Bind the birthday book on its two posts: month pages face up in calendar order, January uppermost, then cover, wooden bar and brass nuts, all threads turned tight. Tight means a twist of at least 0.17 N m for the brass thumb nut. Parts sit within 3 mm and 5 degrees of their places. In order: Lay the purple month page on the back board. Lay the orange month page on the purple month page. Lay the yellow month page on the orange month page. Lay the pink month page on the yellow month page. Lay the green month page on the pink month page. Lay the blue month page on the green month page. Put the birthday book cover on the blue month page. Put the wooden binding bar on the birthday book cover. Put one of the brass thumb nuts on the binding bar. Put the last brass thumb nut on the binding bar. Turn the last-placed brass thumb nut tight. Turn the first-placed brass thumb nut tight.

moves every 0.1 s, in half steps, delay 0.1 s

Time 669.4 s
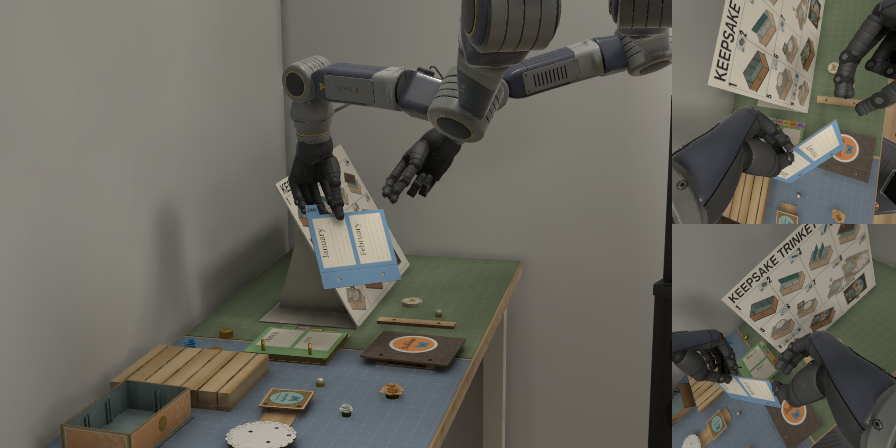C514 R520605732446561441465547581016t515531625i524562625m506562626r490540566l479539560e633545750 L494610716532586460533451420000t515461624i522448625m504449624r488451622l473449609e543557664

R484524478497502505500e487530491
R480526474e480532492
R478524473e475530492 Lt500483493i498512494r500501499
R478522473
R479520475
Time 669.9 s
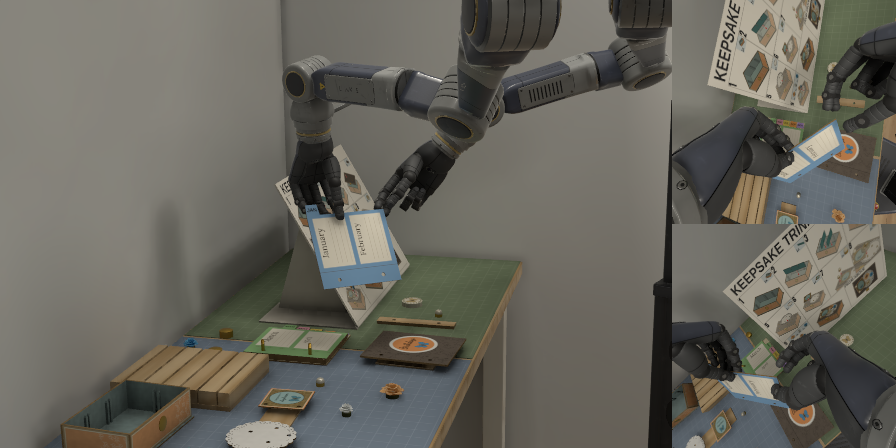C514 R515611726445559441465548580024t514527625i524566625m506566626r490540566l479539560e628554748 L494610716532586460533451420000t515461624i520448625m504449624r487450622l473449609e543557664

R489512483
hold
hold
R499500497t501506500i500497500m500495500
Rt501507500i500496500m500494500
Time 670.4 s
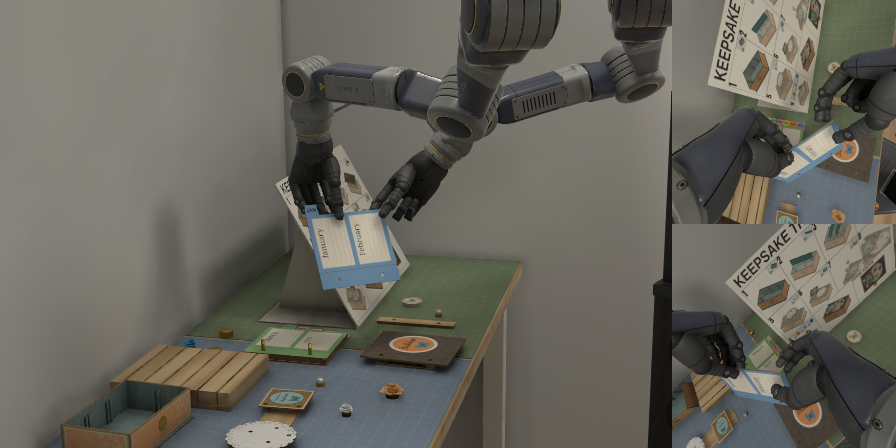C514 R513613724445559441465548581024t514527625i524566625m506566626r490540566l479539560e626556747 L494610716532586460533451420000t515460624i520448625m504448624r487450622l473449609e543557664

R498500495i500496501m500494500
Rt500505500i500496501m500494500
Rt500505500i500495500m500494500
Rt500505500i500493500m500494500
Rt500505500i500493500m500494500
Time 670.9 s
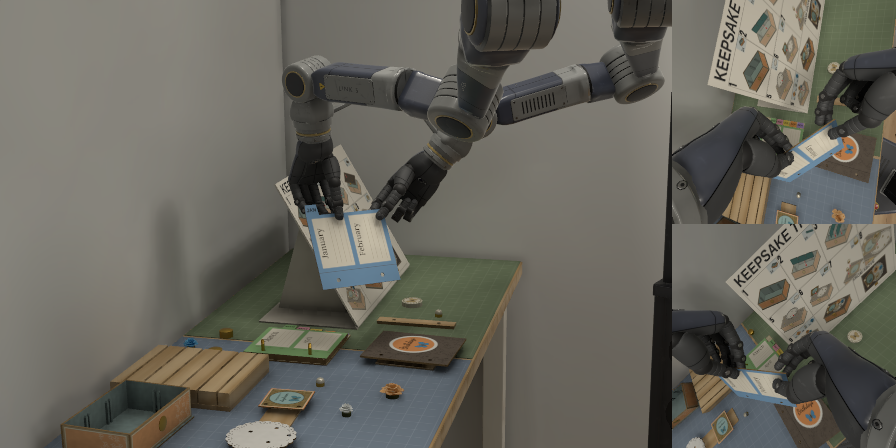C514 R512614724445559441465548581006t515537625i524559626m506556626r490540566l479539560e626557747 L494610716532586460533451420000t515460624i520448625m504448624r487450622l473449609e543557664

Rt500505499i500493499
Rt500505498i500497498m500498498
Rt501512495i499496497m499495496r500500498l500500498
Rt502519492i498493496m499491494r500500497 Lt500488495i500510496r500501500
Rt502519492i498492497m499490495r500500497l501500497 L499498497t500496499i500503499m500501500
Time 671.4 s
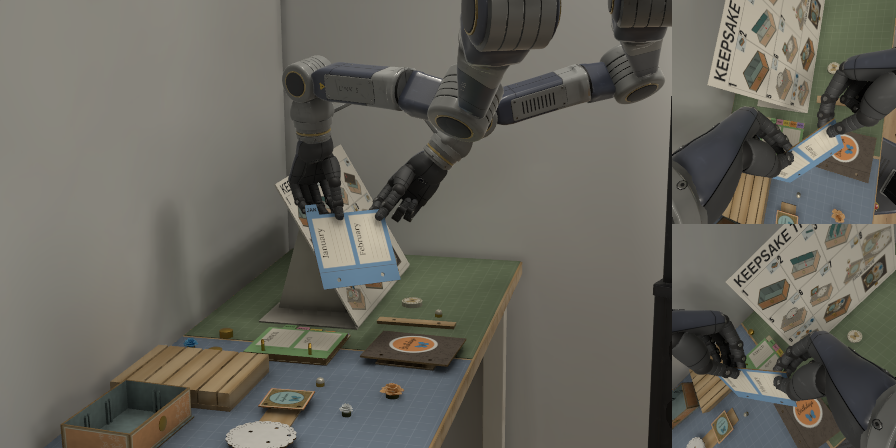C514 R512614724445559441465548581000t515541624i524553624m506553625r490540564l479539558e626557747 L494610716532586460533451420000t515460624i520448625m504448624r487450622l473449609e543557664

Rr500500497 L499496497t500501500i500499500m500499500r500499500l500499500
Rt502517493r500500497l501500497 L498494499t500502500i500498500m500498500r500497500l500497500
Rr500500497 L496490500t500503500i500497500m500496500r500496500l500496500
Rr500500497l500500498 L492478503t500504500i500496500m500495500r500495500l500495500
R500500496r500500497l500500498 L488466505t500504500i500495500m500494501r500492499l500494500
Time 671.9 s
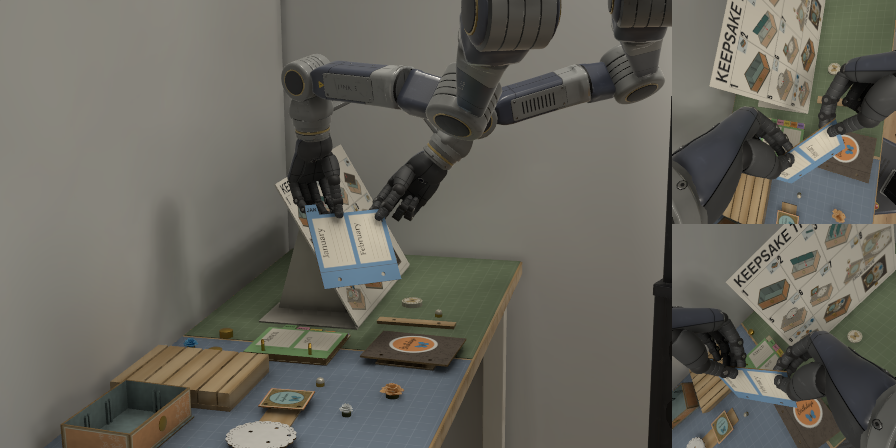C514 R512614724445559441465548581000t515541624i524553625m506553625r491540560l480539555e626557747 L493609716532586460533451420004t515464624i520444625m504445624r487447622l473445609e541556665

R491508491489508499500 L479460493505500503500i501496500r500492500l500493500
R483518484477518497500r499501498l500501498 L469458477512500506500m500497501l500494500
R480524483473522495500 L463468449519500510500e519518494
R480524483471522494500 L460478425523500512500
R480522483471522494500r500501499l500501499e475522487 L461486414524500515500
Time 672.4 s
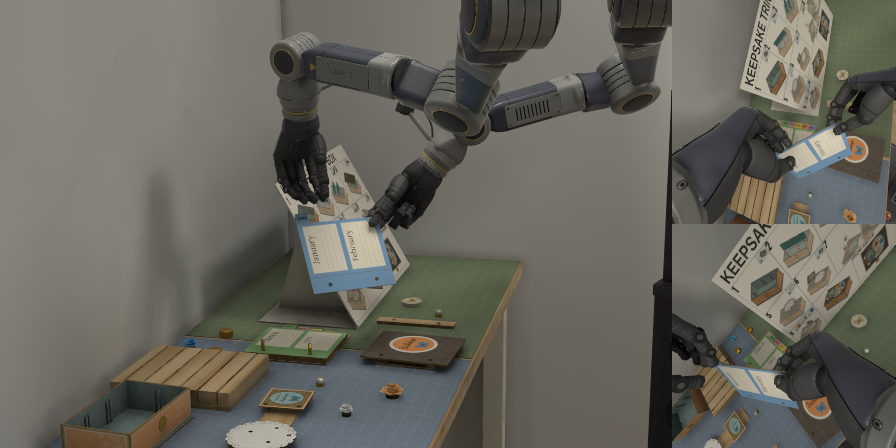C514 R508618721438550439476562575000t515541624i524553625m506552625r490541557l479540552e622563743 L485600710526592470536462415012t515467624i521440625m504440625r487438622l473437609e544558664

R480522483473522495500e476522485 L461488414526500516500
R480524483474522493500e477524483 L459490413526500516500i500499500
R480524483473522495500r500502499l500501499 L458490412526500516500
R480524483473522495500 L459490413526500516500
R480522483473522495500 L464490418522500514500
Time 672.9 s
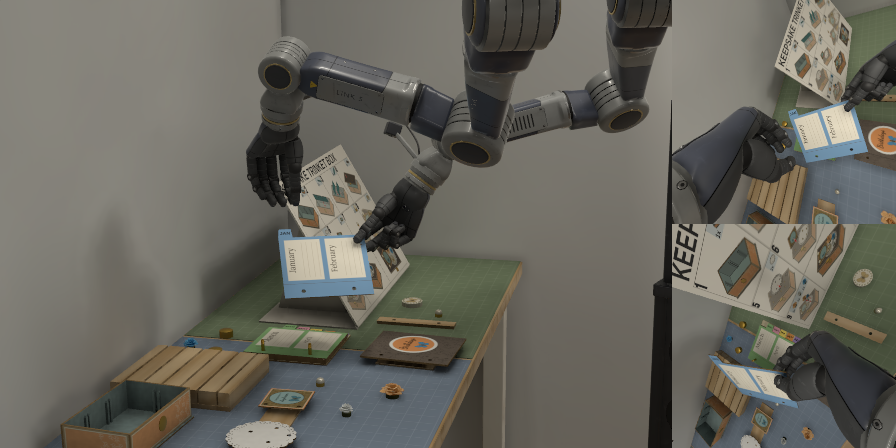C514 R502624717428538442495580559000t515541624i524553625m506552625r490542556l478542551e616570738 L473597688512599494539490409013t515467624i521439625m504440625r487438622l473437609e546569656

R481522481473522495500 L478494448514500507500e486508493
R482524484473520495500
R482522484473520495500 L501498498
R483522484474520493500
R483520484476520494500e478510486
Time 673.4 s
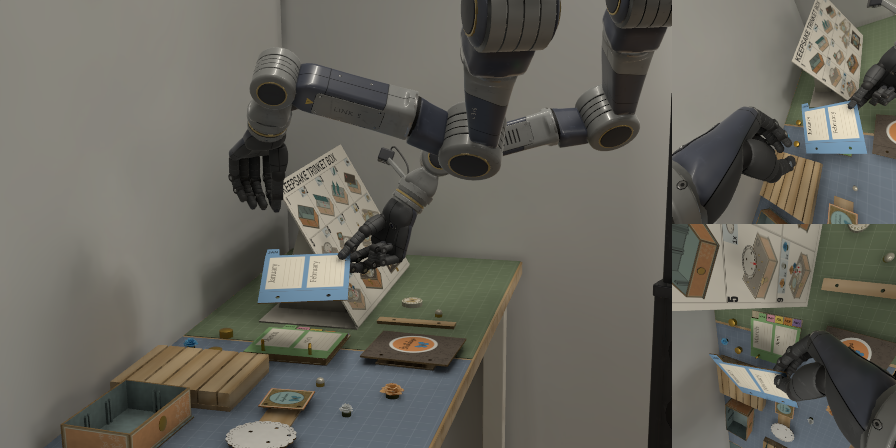C514 R495631713418527450510594533000t515541624i524553625m506552625r490543556l478542550e611576732 L469596680507600503540500408013t515467624i521439625m504440625r487438622l473437609e544570655

R483518484478518495500e480508487
R485520485479516496500e481510485
R487524486483516498500e483510484
R491530491488512498500
R496534495492506498500
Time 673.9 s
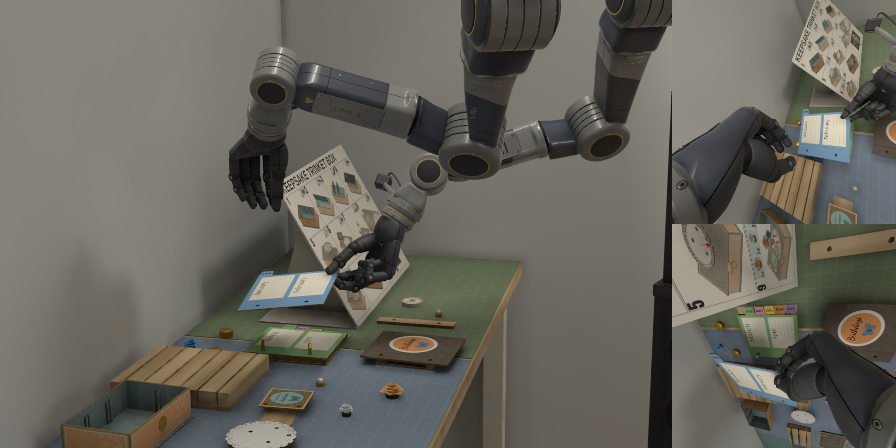C514 R491637710412522458517597515000t515541624i524553625m506552625r490543556l478542550e606579728 L469596679507600503540500408013t515467624i521439625m504440625r487438622l473437609e544570655

R500522496496502500500
hold
R501498498
R501498498
R502502501
